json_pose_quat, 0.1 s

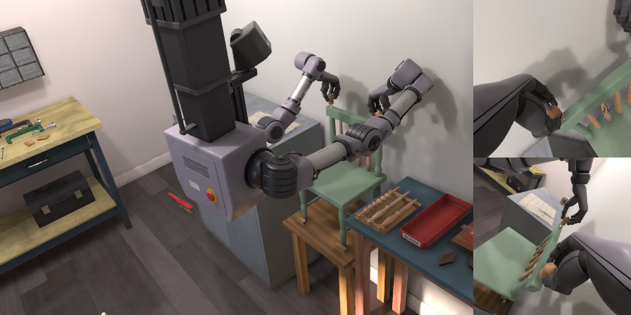R 676 -158 300, 2 0 -100, 16 99 0, 22, tips 15 30 124, 22 67 125, 5 67 125, -12 62 122, -31 63 109. L 712 95 298, 1 0 -100, -97 24 -1, 22, tips 15 -30 124, 22 -66 125, 5 -67 125, -12 -62 121, -31 -62 109. Base. Camera -627 -914 1110, 51 67 -53, 72 -68 -16
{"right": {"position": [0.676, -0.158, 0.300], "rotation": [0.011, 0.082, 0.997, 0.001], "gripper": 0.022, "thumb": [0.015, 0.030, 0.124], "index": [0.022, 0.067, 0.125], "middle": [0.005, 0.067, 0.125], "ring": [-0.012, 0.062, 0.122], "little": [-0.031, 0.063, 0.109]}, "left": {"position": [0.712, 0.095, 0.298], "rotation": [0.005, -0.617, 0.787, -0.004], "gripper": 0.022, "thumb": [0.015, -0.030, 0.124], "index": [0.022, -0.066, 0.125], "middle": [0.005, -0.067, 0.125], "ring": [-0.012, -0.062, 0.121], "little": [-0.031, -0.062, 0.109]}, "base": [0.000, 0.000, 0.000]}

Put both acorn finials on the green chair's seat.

{"right": {"position": [0.662, -0.158, 0.309], "rotation": [0.054, 0.091, 0.994, -0.001], "gripper": 0.007, "thumb": [0.017, 0.052, 0.116], "index": [0.021, 0.055, 0.121], "middle": [0.005, 0.059, 0.122], "ring": [-0.012, 0.063, 0.122], "little": [-0.031, 0.064, 0.109]}, "left": {"position": [0.702, 0.097, 0.308], "rotation": [0.031, -0.589, 0.808, -0.020], "gripper": 0.007, "thumb": [0.018, -0.054, 0.116], "index": [0.021, -0.051, 0.121], "middle": [0.005, -0.060, 0.123], "ring": [-0.012, -0.062, 0.122], "little": [-0.032, -0.062, 0.109]}}
